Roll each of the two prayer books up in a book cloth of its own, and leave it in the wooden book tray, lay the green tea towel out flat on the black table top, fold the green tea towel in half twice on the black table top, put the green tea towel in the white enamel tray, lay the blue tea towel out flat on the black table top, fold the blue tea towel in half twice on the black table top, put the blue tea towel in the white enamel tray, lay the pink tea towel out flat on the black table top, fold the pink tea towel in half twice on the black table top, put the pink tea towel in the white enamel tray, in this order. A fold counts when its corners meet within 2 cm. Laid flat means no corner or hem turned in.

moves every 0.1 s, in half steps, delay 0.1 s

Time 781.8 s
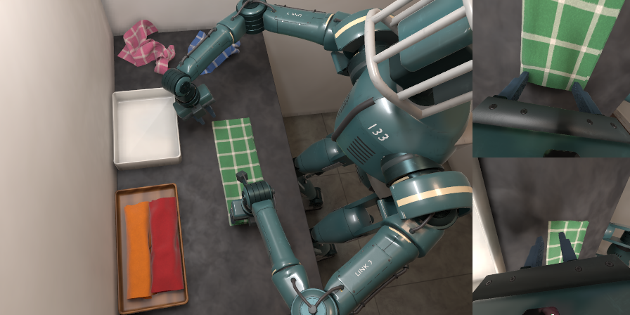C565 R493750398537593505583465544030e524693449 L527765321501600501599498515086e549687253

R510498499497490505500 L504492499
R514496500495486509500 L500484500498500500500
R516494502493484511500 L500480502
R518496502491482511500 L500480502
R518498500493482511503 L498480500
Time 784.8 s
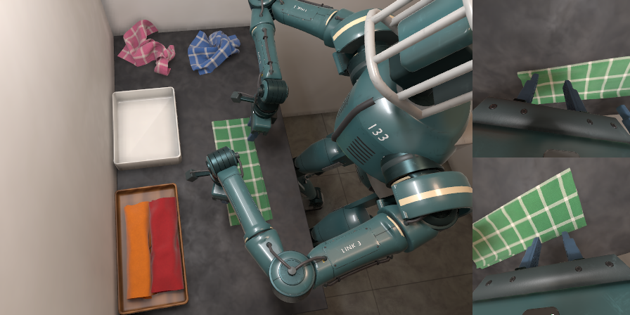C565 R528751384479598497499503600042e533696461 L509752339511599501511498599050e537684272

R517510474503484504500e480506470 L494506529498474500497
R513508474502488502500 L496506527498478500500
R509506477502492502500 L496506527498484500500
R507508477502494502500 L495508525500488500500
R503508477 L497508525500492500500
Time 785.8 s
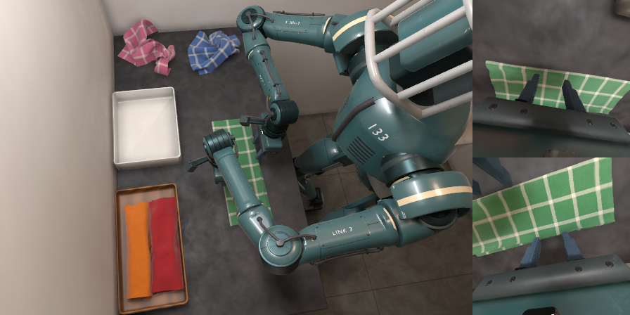C565 R531755371477597497487500599042e525701446 L508756353511599502489499599044e534688285

R501508480500498500500 L501510522500496500500
R501508480500498500500 L501510520500496500500
R502506482500498500500 L501508520
R502504484 L500508518500498500500
R500504486500498500500 L500508514
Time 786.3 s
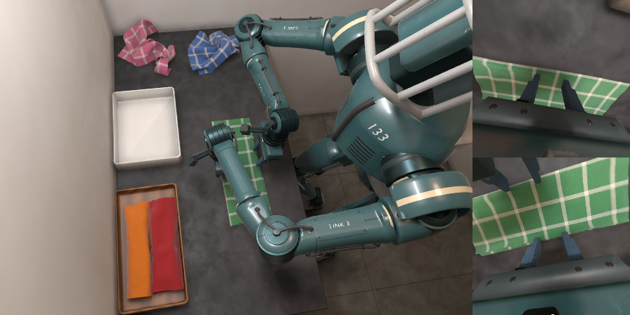C565 R532757366478597497486500599042e524703440 L508759359511599502486500599044e533690290

R500504488 L502506512500498500500
R501504492 L501504510
R499502496
hold
hold
R500502500500500498500 L500502500
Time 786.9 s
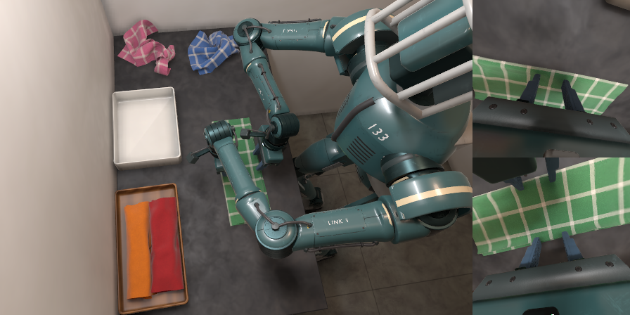C565 R531758365478597497485500599042e523704438 L508760360511599502486500599044e533690292

R500506500501500496500 L500506500498498502500
R500508500501500494500 L500508500
R502510500501500494500 L500508500500500502500
R500510500501500492500 L498508500500500502500
R500512498501500492500 L498510500498500502500
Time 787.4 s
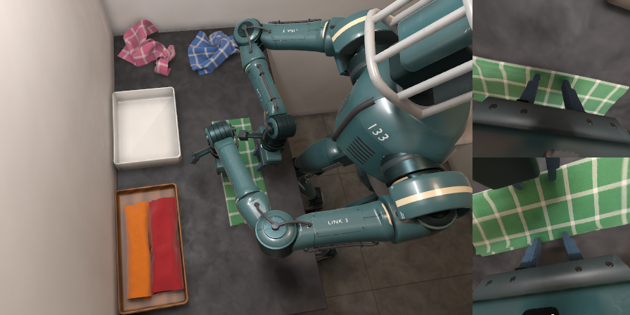C565 R532760365482598498485500599042e524705439 L508761360509600502485500599044e533691292

R500512500501500492500 L500510500499500504500
R502510500501500494500 L500508500
R502508500501500494500 L500506498
R500506500 L500504500
L500502500
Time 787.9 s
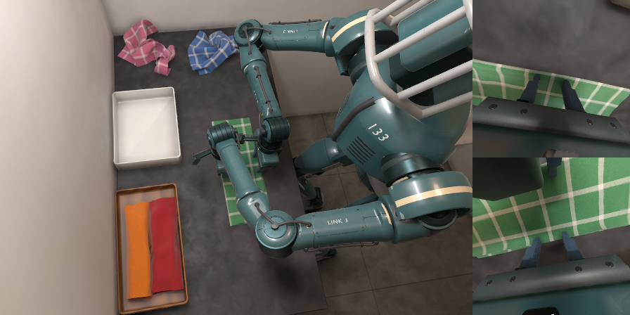C565 R532762365489599499485500599042e524705439 L508764360507600501485500599044e533692292

hold
hold
R500502500 L500502500
R500504500 L500506500
R500506500 L500508500
R500506500 L500508500
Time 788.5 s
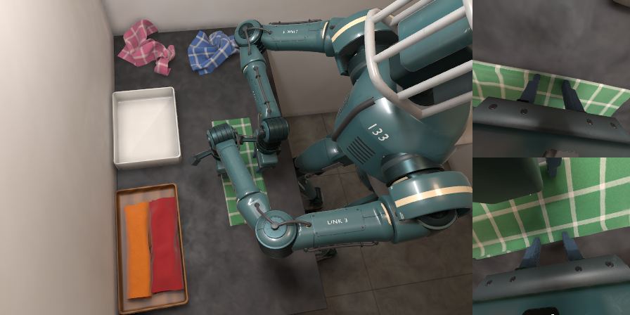C565 R532763365489599499485500599042e524706439 L508765360507600501485500599044e533692292

R500506500 L500508500
R500506500 L500508500
R498508500 L500510500
hold
L502508500
hold
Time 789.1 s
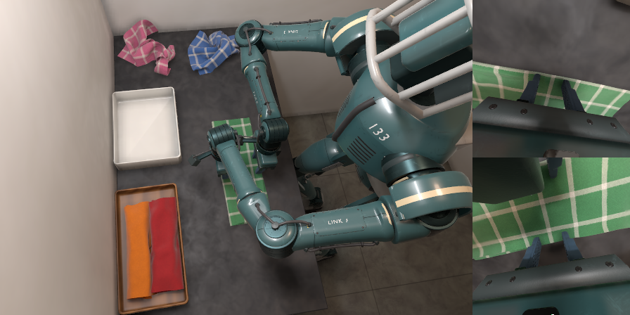C565 R532764364489599498485500599042e525706439 L508765360507600501485500599043e533693292

R500508500
hold
hold
L500508500500500500500
hold
R500506500
hold
hold
hold
L502508500502500500500
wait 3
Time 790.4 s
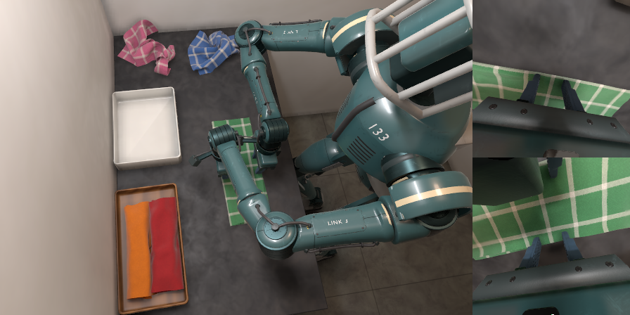C565 R532764364489599498485500599042e525706439 L508765360506600502485499599044e533693292

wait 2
R498506500500500498497 L500506500502500498495
hold
L502508500
hold
R500508502500500500494 L502508500500500500495
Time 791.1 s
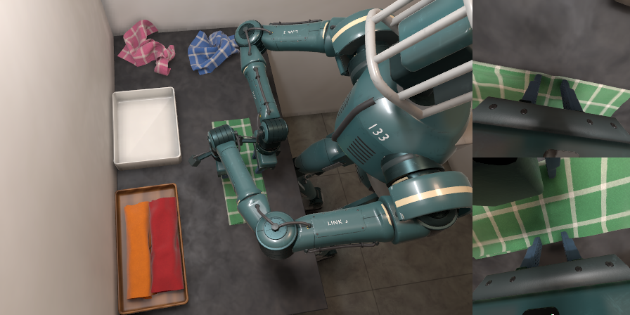C565 R531764364490599498485500599039e525706439 L508765360506600502485499599039e533693292

hold
R500506502
hold
R500508500502500500495 L502508500502500500494
hold
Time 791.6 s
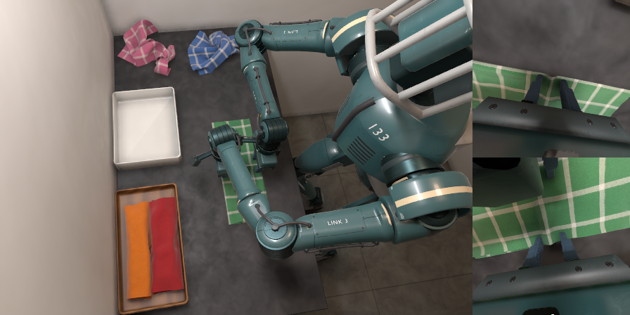C565 R531764364489599499485500599029e524706439 L508765360506600502485499599029e533693292

hold
R500506502
R500506502500500500495 L500508500500498498495
hold
R500508502
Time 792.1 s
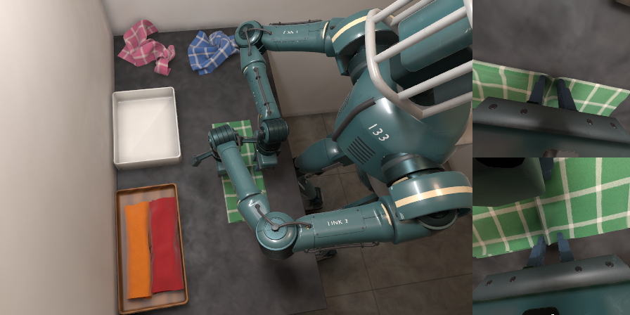C565 R531764364489599498485500599024e524706439 L508765360506600502484499599024e533693292

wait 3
R500508502500500498494 L500506500502500500493
R500506502
hold
L502508500
R500506502502500500494 L502508500500500498494
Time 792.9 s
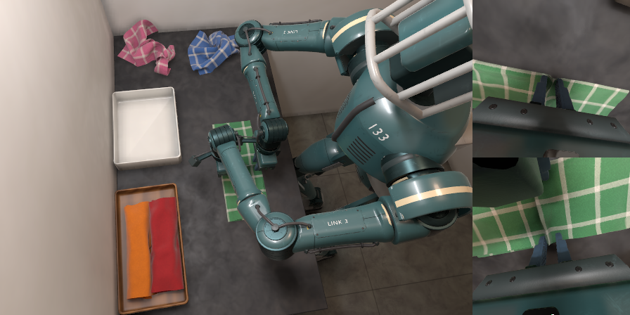C565 R531764364489599498485500599018e525706439 L508765360506600502484499599018e533693292

L500506500
hold
hold
R500508502500500500493 L500508500500500500494
R500506502500500500493 L500508500500500500494
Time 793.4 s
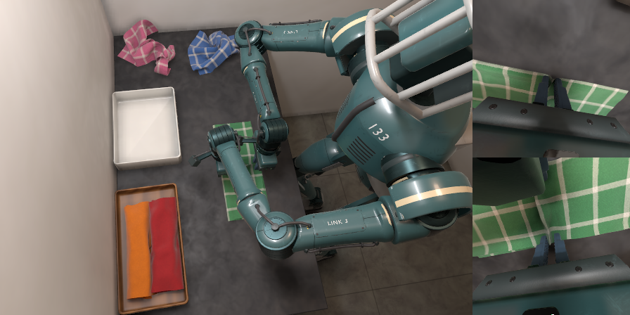C565 R531764364489599498485500599006e525706439 L508765360507600502484499599005e533693292

hold
L500506498
R500508502
hold
hold
R500506502 L500508498
hold
hold
hold
L500506498
hold
hold
hold
L500508498
R500508502
hold
R500506502
L500506498
hold
hold
L500508498
hold
hold
L500506498
R500508502
hold
R500506502 L500508498
hold
hold
hold
L500506498
hold
hold
hold
L500508498
hold
hold
R500508502 L500506498
hold
R501506504
L500508498
hold
hold
L500506498
R500508502
hold
R500506502 L500508498
hold
hold
hold
L500506498
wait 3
R500504502 L500504498
R500502502 L500500498498498500500
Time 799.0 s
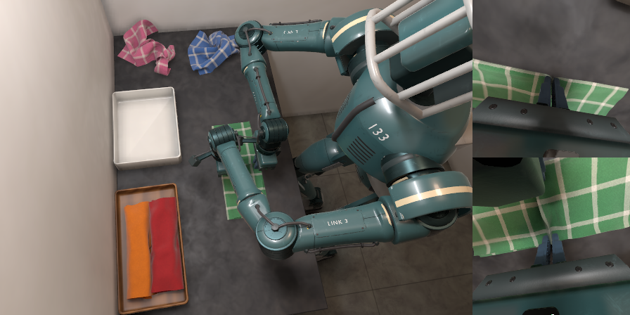C565 R531764364489599498485500599006e525706439 L508765360507600502484499599005e533693292

R500498502 L500496498
R500494502 L500492500498498500495
R500488500500498500500 L498488500500500500500
R500484500 L498484500
R500480500502500500500 L498480500
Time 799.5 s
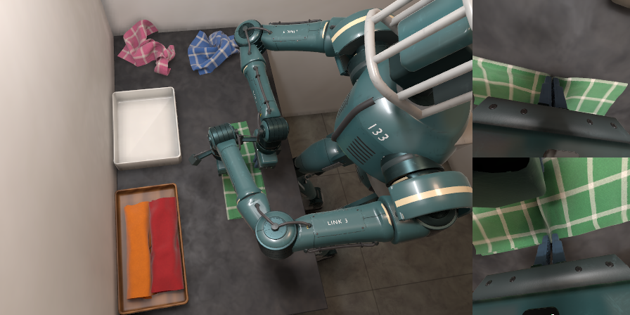C565 R531761364489599498484500599006e524705439 L508763360507600502484500599003e533691292

R500476500 L500476500
R500472500 L500472500502500498500
R500472500502500500500 L500470500
R500470500502500502500 L498470500502500500500
R502468500 L498470498
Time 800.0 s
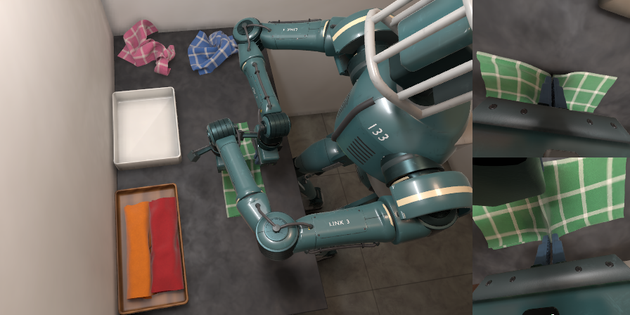C565 R531753365488599500484498599006e522702438 L508754360507600503484498599003e533688290

R500468500502500502500 L500470500502500500500
R500470500 L500468500
R500472500502500500500 L498470500502500500500
R500472500502500500500 L500474500502500500500
R498474500 L500476500502500502500
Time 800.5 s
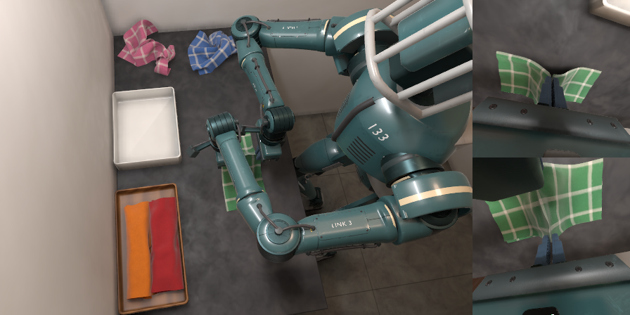C565 R531745365488599502484496599006e521699436 L508746360507600505484497599003e532684289

R498476500502500500500e493482493 L498474500502500502500
R498476502e492474497 L498474502502500500500
R498474502502500500500e492470497 L498474502
R498474502502500500500e492468497 L498474502502500500500
R498474502502500500500e492466497 L498474502
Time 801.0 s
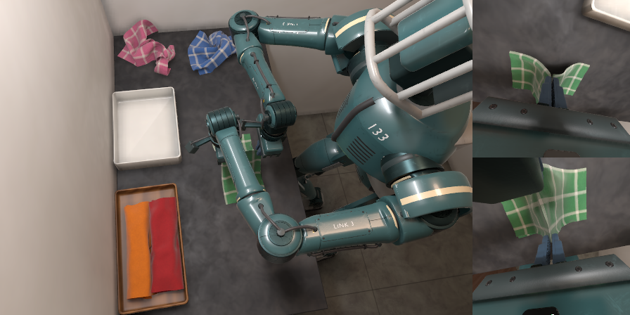C565 R531738365488599503484495599006e518692435 L507739361507600506484495599003e532680288

R499474504502500500500e494468499 L498474502
R499474504502500500500e495468497 L499474504502500500500
R498474502e495464497 L499474504
R498476502502500500500e496468499 L498474502502500502500
R499476504e498476500 L499476504
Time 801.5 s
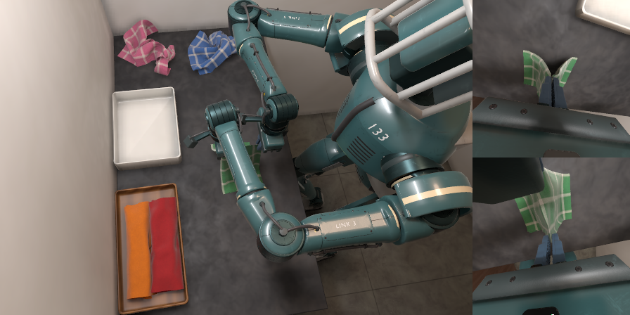C565 R531731366488599505484493599006e517683435 L507733361507599508484493598003e532677287

R497476506502500502500 L499478504
R497478506 L499478506502500500500
R499480504502500500500e499474504 L497478506
R499482504e498464502 L497480505502500500500
R497482506502500500500e502470502 L499484504502500500500
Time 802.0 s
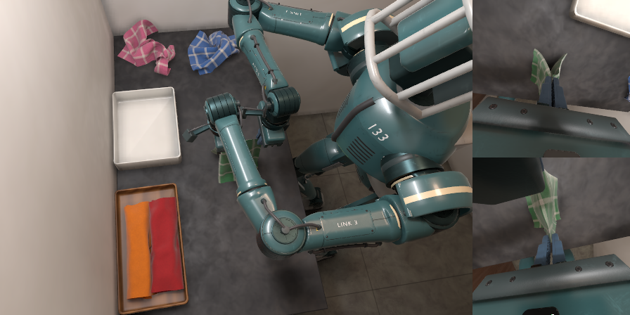C565 R530726367487599506484492598006e517676435 L506727363507599509484492598003e532674288

R497484506504500499500e500480502 L499486506
R499488506 L499488508502500502500
R499490506502500502500 L499490508504500501500
R499492508502500502500 L499492506
R497496510504500499500 L497494508504500499500
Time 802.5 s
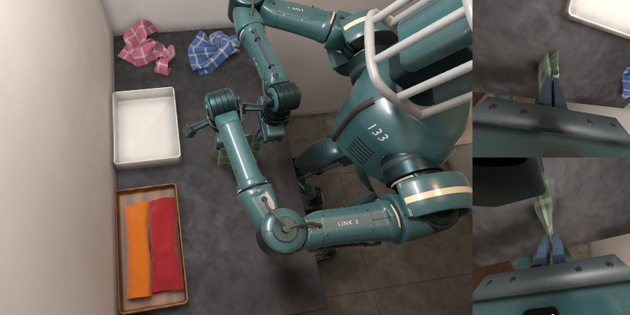C565 R530722369487599508484489598006e517672436 L506724365506599512484490598003e532673289

R498496512504500499500 L498496512
R498496516504500501500 L498498516504500501500
R497496521504500501500e506478515 L497496521504500501500
R497498525506500501500e507474519 L495496525506500501500
R496498529506500501500e509478521 L496498529506500501500
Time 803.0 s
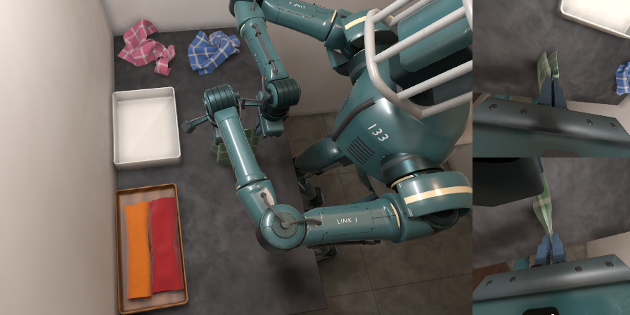C565 R529721375486598513484485598006e518669439 L505722370505599516484485598003e531673292

R496498533508500501500 L496498533506500501500
R495496535508500501500 L495496535508500501500
R495496535508500501500 L495498535508500501500
R495498537508500501500e513480524 L495498537508500501500
R495498539508500501500e516472528 L495498539508500501500
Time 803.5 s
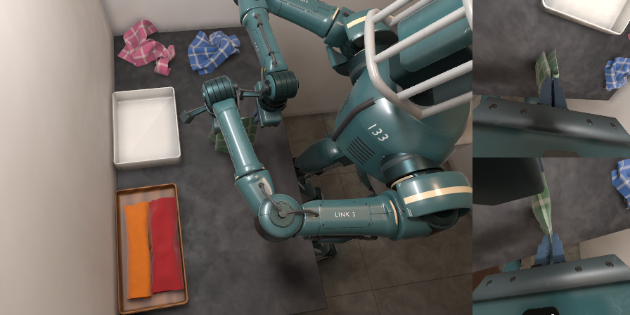C565 R528721383485597520484478596006e521666446 L504722379505597522484479596003e531674298

R493496539506500501500e518480528 L495498539508500503500
R493498537506500501500 L493500537508500503500
R495498537508500501500 L495498537506500501500
R495498537508500501500 L495498537506500501500
R495498535508500501500e515488524 L495498535508500501500
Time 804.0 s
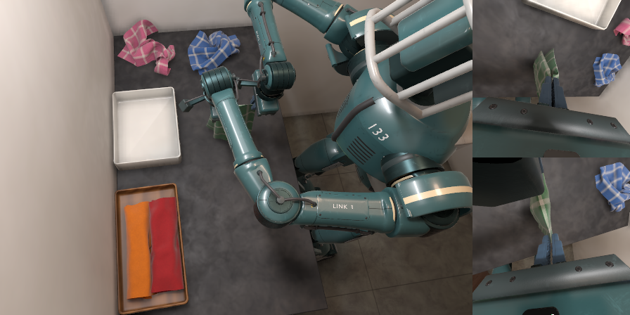C565 R526720395484595527484471594006e525663453 L502721390503596529485472595003e531675305

R496498533506500501500e519478520 L494498531508500501500
R496498529506500501500e517480518 L496498529506500501500
R497498525 L498500527504500501500
R497500523504500501500 L497500523504500501500
R496500519 L496500517504500501500
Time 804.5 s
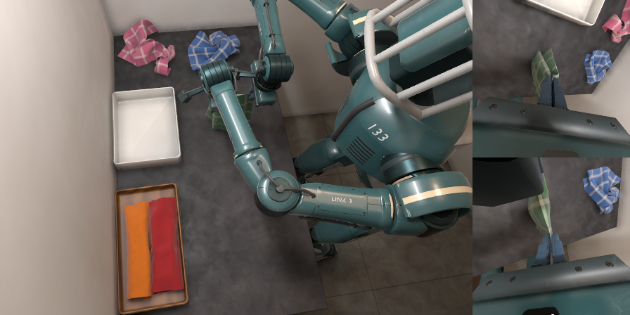C565 R525720402483594531485467593006e530660459 L501721397503594534485467593003e531676310

R498498512504500499500 L498498512
R499498506 L499500506
R500500502
L500500500
hold
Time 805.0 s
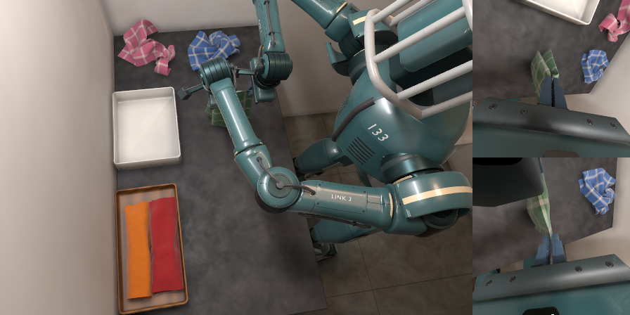C565 R525720403483593532485465593006e530660460 L501721399502594535485466593003e532676312

hold
hold
hold
hold
hold
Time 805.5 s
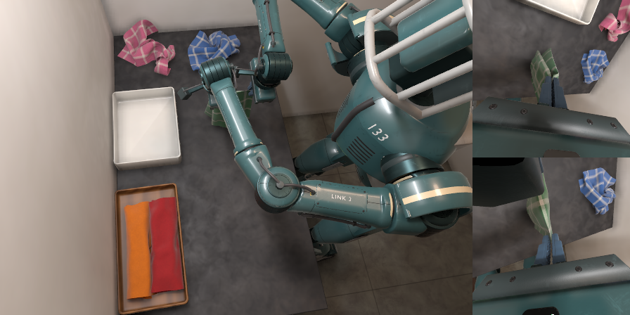C565 R525720403483593532485465593006e530660460 L501721399502594535485466593003e532676312

hold
hold
hold
hold
R500502498 L500502500502500500500
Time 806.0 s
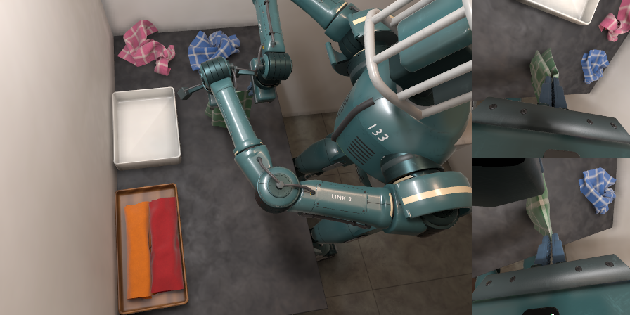C565 R525720403483593532485465593006e530660460 L501721399502594535485466593003e532676312

R499504494498500502500 L500504498
R501510492 L499508496
R503514494 L501514494
R501516494 L501516492
R501514490 L501514490
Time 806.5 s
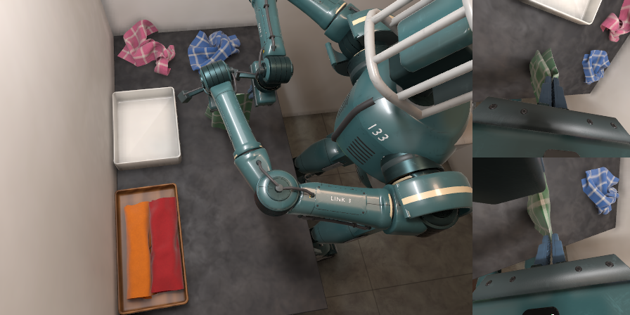C565 R525723401482593531485466593006e529661458 L501724397503594535485465593003e531678310

R502510488 L500510488
R502508486 L502508488
R502506484 L504506483
R504506481 L503506479
R505504477502500500500 L503504477
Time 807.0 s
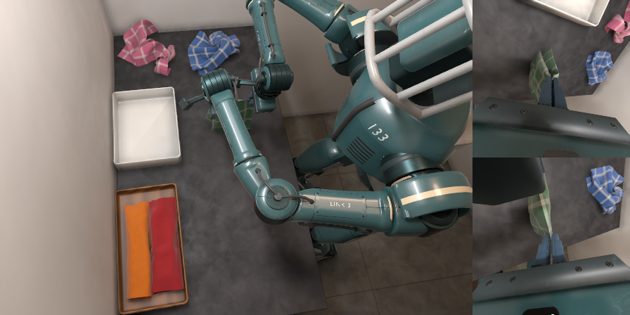C565 R525725397482593531485466593006e526662453 L502726393502593535485465593003e531680305

R504504473 L502504473502500502500
R502504471 L504504471
R504504471 L504504471
R504504471502500502500 L504504471502500500500
R504504469 L504504469
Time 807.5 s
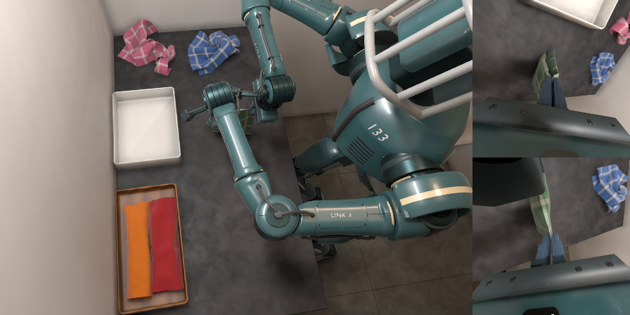C565 R527726389482593533485464592006e521662443 L503727385502593537485464592003e531681296

R504504469e486494459 L504504469
R504504471502500500500e489482461 L504506471502500500500
R504506473e492478459 L504506473
R504506473e493486465 L504506473502500500500
R505506475502500500500e493492465 L503506475502500500500
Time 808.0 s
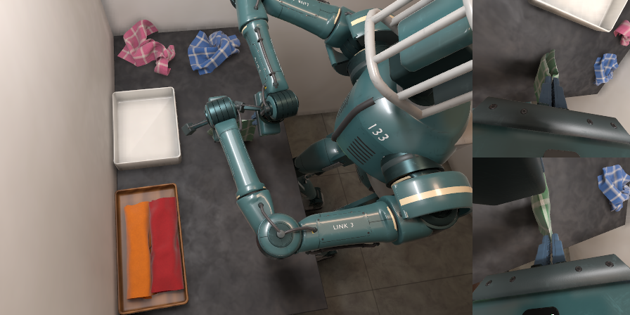C565 R528727381482592534485463592006e518659432 L504728378502592538485462591003e532682287

R503508477 L503508475
R503510477502500502500 L503508477502500502500
R503510477502500502500 L503510477504500501500
R503510477504500501500 L503510477
R503510477 L503510477504500499500
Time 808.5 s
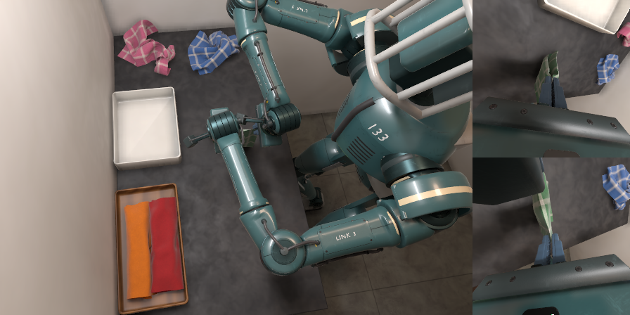C565 R529730375481591537486460591006e516660423 L505731372501591541485460590003e534685280

R503510479504500499500 L503512477504500501500
R503512479504500501500 L503514477504500501500
R503516477504500501490 L503516479504500501500
R503518477504500501500 L503518479504500499500
R503520479504500501500 L501520478506500499500
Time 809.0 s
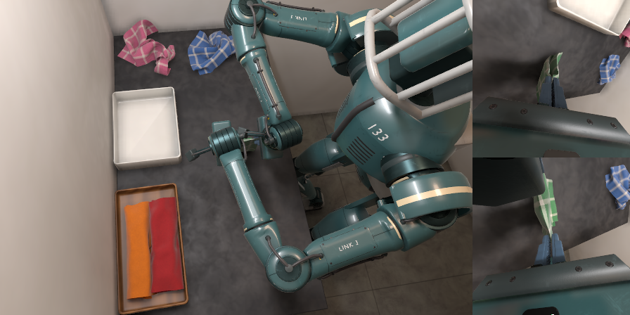C565 R530734369481589541486456589004e515662414 L506735365501589545485456588003e537688273

R503522479506500501500 L503522477506500501500
R503524479 L503524477506500501500
R503524479506500501500 L503524479506500501500
R503524479506500501500 L503526479506500501500
R503524479506500501500 L501526480506500501500
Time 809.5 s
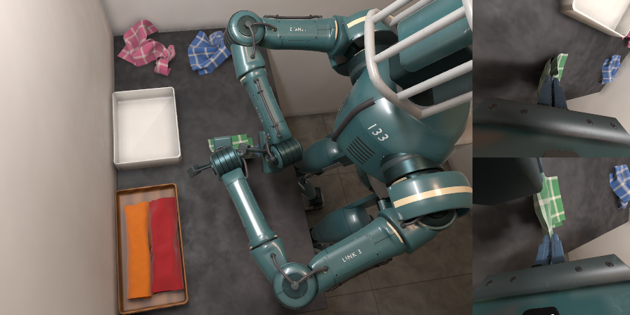C565 R530740364480587546487451586004e515667404 L507741360500587550486451586003e542693266

R503526481506500501500 L503526481506500501500
R502528482506498501500 L504526481506500501500
R502528482508498501500 L501528480506500501500
R503528481508500501500 L502530482508500501500
R504528483508500501500 L502530484508500501500
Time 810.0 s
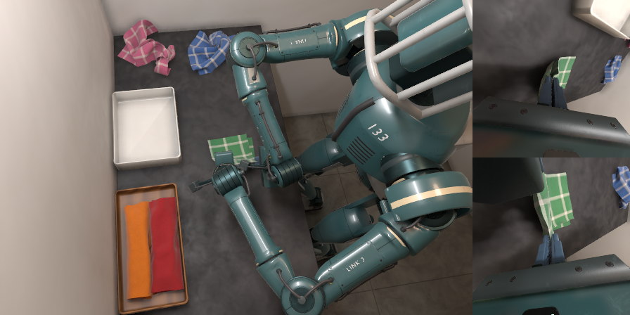C565 R531747358479583552487445583004e517673394 L507749355499583555486445582003e547699260

R504526483508500501500 L504528483508500501500
R502524484508500503500 L502524484508500503500
R502522486506500503500 L502522484508500503500
R502518488506500501500 L502520486508500501500
R502516488506500501500 L500516488508500501500
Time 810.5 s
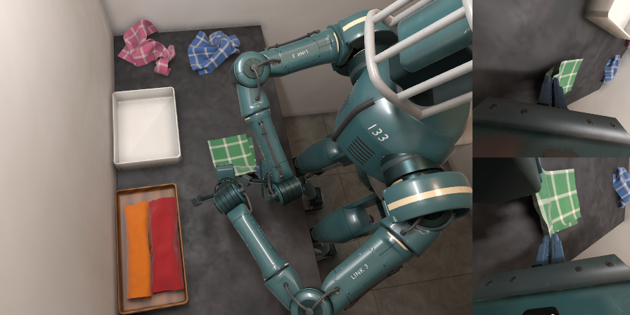C565 R532754354478579558488439579004e519679386 L508755350498579562487439578003e553704255

R500516488508500501500e512508472 L500516488506500501500
R500514488508500501500 L501514490506500501500
R503512490506500501500 L503514490506500501500
R503512490506500501500 L503512490508500501500
R501510492506498501500 L503510492508500501500
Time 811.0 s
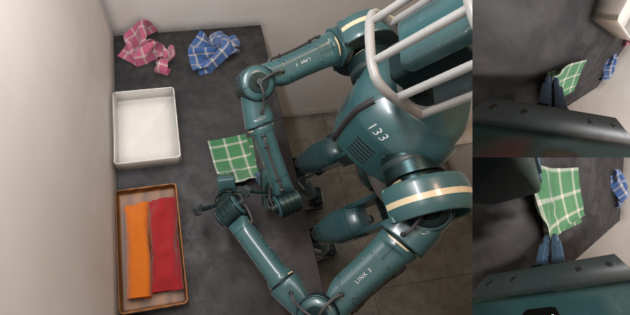C565 R532758351477574563489434574004e523682379 L508759348497574567488433574003e557707253

R501508492506500501500 L501508492506500501500
R501508492506500501500 L501508492504500501500
R501506492506500501500 L501508492506500501500
R501506494504500501500 L501506494506500501500
R501506494504500501500e507518493 L501504494506500501500
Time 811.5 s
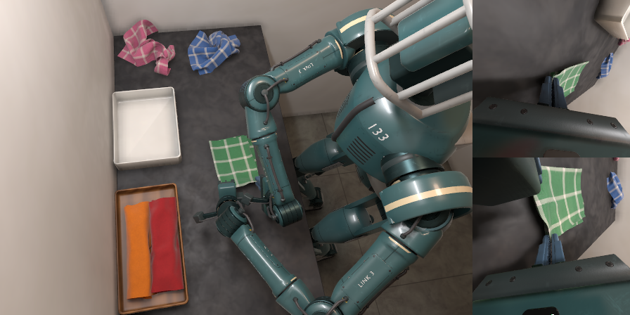C565 R533760349477571567489430571004e526684375 L509761345496571571488429570003e560709251

R501504494506500501500 L501504494
R501504494 L501506494504500501500
R501504496504498499500 L501504496
L499502496504500499500
R500500498502500500500
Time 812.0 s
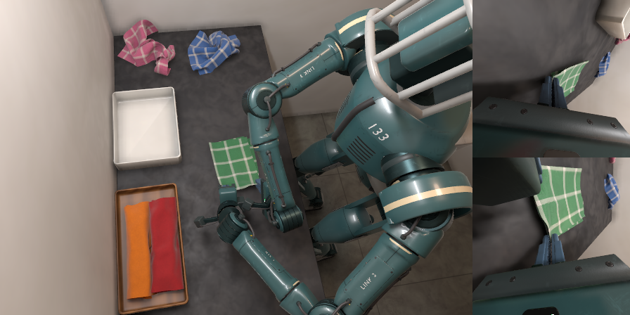C565 R533761348476568569489427568004e527687373 L509762344496568573489427567003e562711250

hold
hold
hold
R500500500500500500510 L502500502498502500510
R500500500500500500508
hold
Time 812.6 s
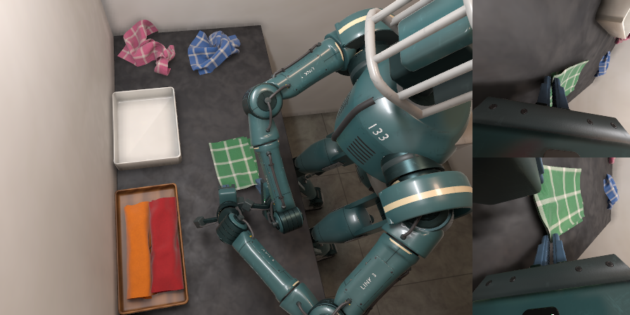C565 R533761348476568570489427567012e527688372 L509762344496568573489427568013e562710250

hold
R500498498 L500498498
hold
R499496496 L499496496
R501496494500500500503 L501496494500500500503
R501496492 L501496492
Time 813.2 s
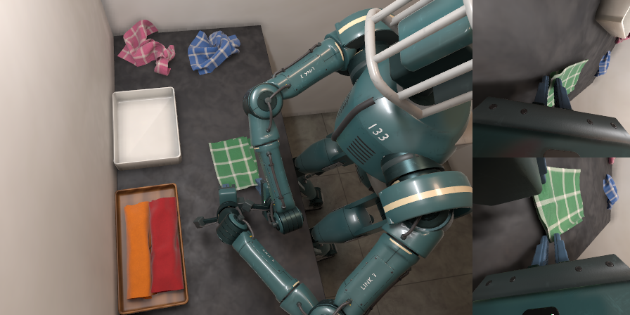C565 R533760347476568570489427567015e528687372 L509761343496568573489427568016e563710249

R503498490498500500500 L502498488498500500500
R502496488 L502496486
R502496486498500500500 L502496486498500500500
R502496484 L502496486498500500500
R502494484498500500500 L502494486498500498500
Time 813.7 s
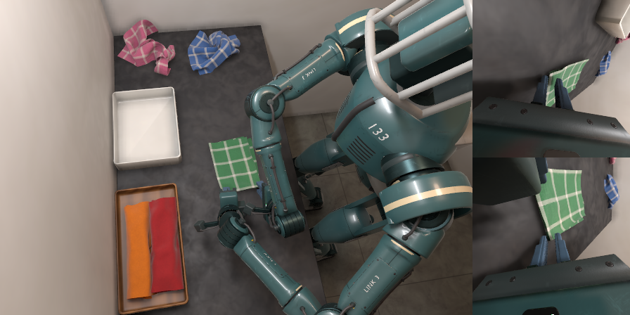C565 R533759343476569569489428568015e529687370 L510760340496569572490428569016e564709247

R502494488496500499500 L502494488498500498500
R501494490 L503494490496500501500
R501492492496500499500 L501492492494500499500
R503488494494500499500 L499488492494500499500
R503486495490500499500 L497486494490500499500
